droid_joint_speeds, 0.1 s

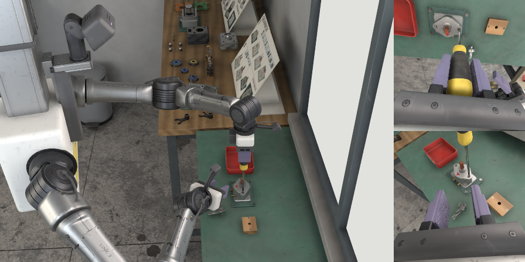R joints 49 55 -66 125 34 -34 -145, 506 -136 156, 64 64 -42, 71 -70 0, 36. L joints 81 -3 -68 58 70 -104 -138, 610 -63 215, 0 0 -100, -25 -97 0, 29. Torso joints 359. Base. Camera 249 -1225 1280, 14 77 -62, 98 -21 -4

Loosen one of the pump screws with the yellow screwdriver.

[0.00, 0.00, 0.00, 0.00, 0.00, 0.00, 0.00, 0.61, -0.04, 0.04, -0.01, 0.06, -0.01, 0.02, 0.01, 1.00, 0.000, 0.000, 0.000, 0.00]
